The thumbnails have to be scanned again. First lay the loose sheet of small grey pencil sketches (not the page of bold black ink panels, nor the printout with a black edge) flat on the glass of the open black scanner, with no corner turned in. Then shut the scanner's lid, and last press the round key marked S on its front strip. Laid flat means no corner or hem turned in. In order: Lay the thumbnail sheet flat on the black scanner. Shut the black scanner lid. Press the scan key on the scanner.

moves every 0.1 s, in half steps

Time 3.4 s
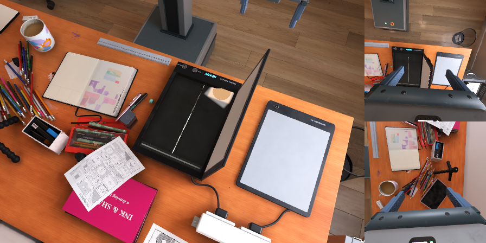C568 R341639383515595473470478407110e368626472 L548632370500600500592500460110e603588441

R498498502 L499496504
L494500499498504498500
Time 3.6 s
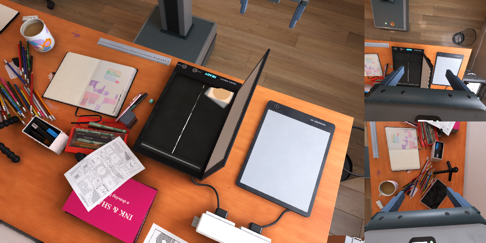C568 R341639383515595473470478407110e368626472 L548632370500600500592500460110e603588441

L486504491496508499494
L470512474489520498500
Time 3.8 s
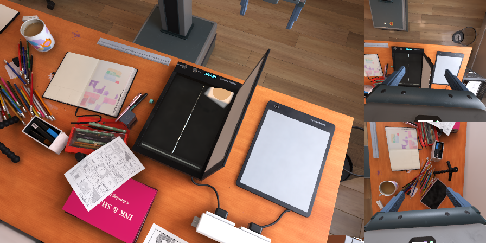C568 R341639383515595473470478407110e368626472 L547633369500600499591499458104e601590441

L452522455483530495493
L432530437476544493500
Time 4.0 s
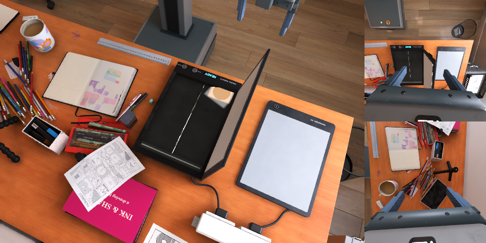C568 R341639383515595473470478407110e368626472 L543635364501600494586496450097e596599440

L414538422470554492493
L402542412467560490500
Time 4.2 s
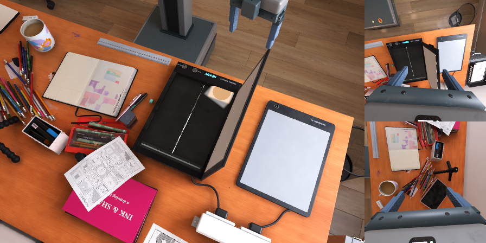C568 R341639383515595473470478407110e368626472 L536639357501599485577490438090e586611437

R499498504 L397544407465564489493
L394544406463564489500
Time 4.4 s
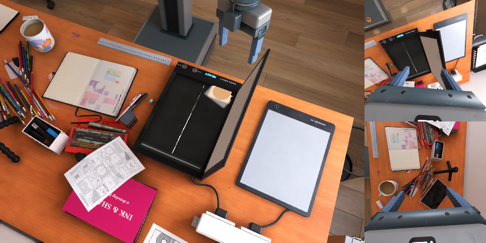C568 R341639383515595473470478407110e368626472 L527643350501597476565481426083e573622435

L394544406463566489494
L392544406463566489500
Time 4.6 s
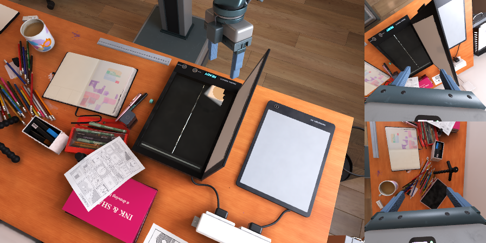C568 R341639383515595473470478407110e368626472 L519646342498594467550472418077e562629434

L392544406461566490493
L392544406461566490500
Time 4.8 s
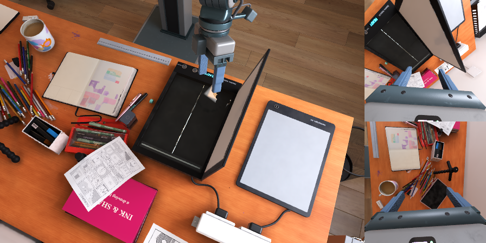C568 R341639383515595473470478407110e368626472 L510650334493590458533462413070e552634433

L392544406461566490493
L391544408461566490500
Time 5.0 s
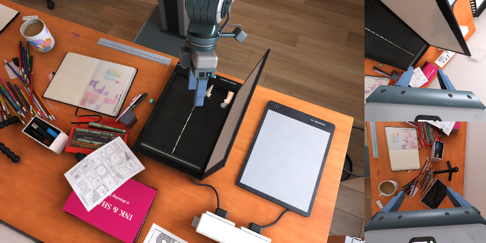C568 R341639383515595473470478407110e368626472 L501654326487586451515453413063e543636432

L391544408461566490494
L391544408463566489500
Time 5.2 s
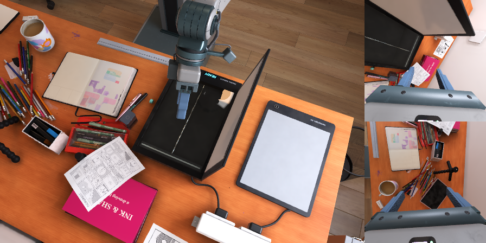C568 R341639383515595473470478407110e368626472 L492658318480581445498444417057e535638431

L391542410463566491493
L397540417465562491500
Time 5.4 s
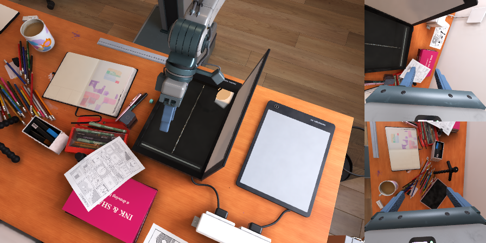C568 R341639383515595473470478407110e368626472 L483662311471577442481437425050e528637428

L409536425468554492500
L427528442472544494500
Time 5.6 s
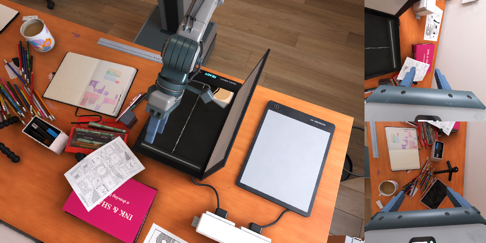C568 R341639383515595473470478407110e368626472 L475665304464572441469431435050e522635425

L448520458479532496500
L470512476487520499500
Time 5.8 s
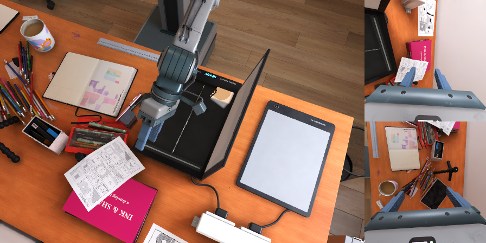C568 R341639383515595473470478407110e368626472 L471667301460569440462428442050e519633422

L487504486
hold
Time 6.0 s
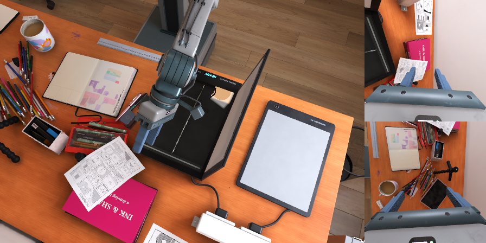C568 R341639383515595473470478407110e368626472 L470667300458569441461427444050e517632420

hold
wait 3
L501496504
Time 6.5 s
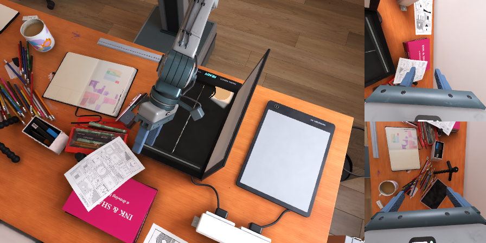C568 R341639383515595473470478407110e368626473 L470667299458568441461427444050e517632420

L501494506
hold
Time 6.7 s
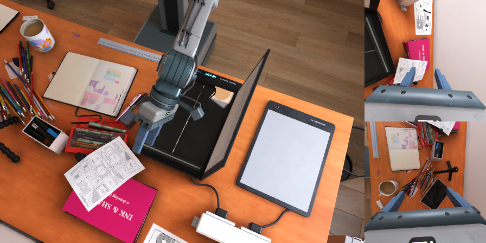C568 R341639383515595473470478407110e368626473 L470667300458568440461427444050e517632420

L501494504
hold
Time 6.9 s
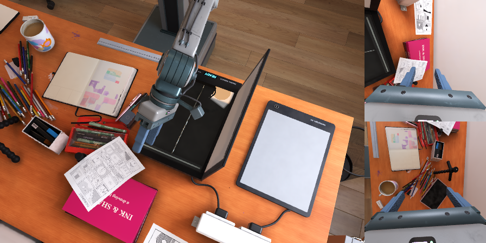C568 R341639383515595473470478407110e368626472 L470667300458568440461427444050e517632420

hold
L500498502
R500506502e499506496 L500504502e497506496
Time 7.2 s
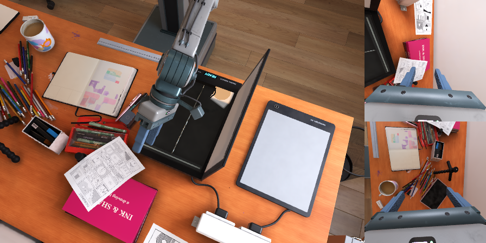C568 R341639383515595473470478407110e368626472 L470667300458568440461427444050e517632420

R500518502e499518496 L500518502e497518496
R500536502e499536496 L500534502e497536496
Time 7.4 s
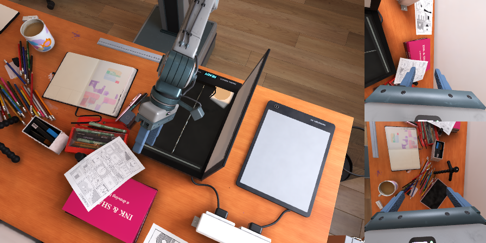C568 R341641383515595473470478407110e368627472 L470669300458568440461427444050e517633420

R500550502e500548498 L500550502e497548496
R500564502e500556500 L500564502e495554497
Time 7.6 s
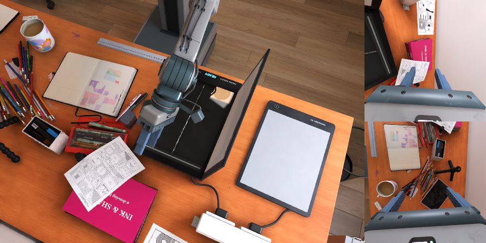C568 R341645383515595473470478407110e368631472 L470674300458568440461427444050e517637420

R500566502e500558500 L500566502e495554497
R500560502e500556500 L500560502e495554497
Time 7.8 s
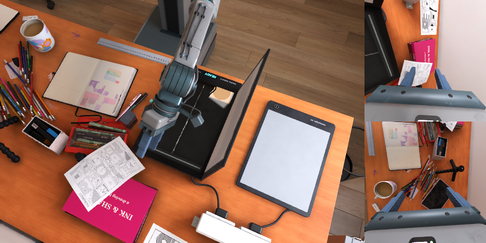C568 R341651383515595473470478407110e368636473 L470680300458569441461427444050e517642420

R501556504e500554498 L500556502e495554497
R501554504e500554498 L501552504e495554497
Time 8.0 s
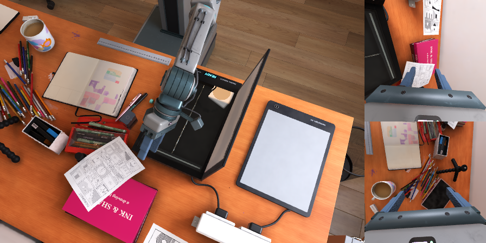C568 R341656383515595473470478407110e368641473 L470684300458568440461427444050e517647420

R501552504e500552498 L501550504e497552496
R498550502e499550496 L498548502e497552496
